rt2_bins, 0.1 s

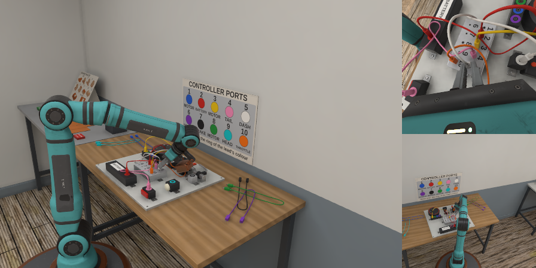R 447 -163 81, -23 62 -75, 93 36 0, 12. Base. Camera -463 -1189 725, 72 61 -33, 66 -75 3

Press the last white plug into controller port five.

0 128 128 128 128 128 128 255 128 128 128
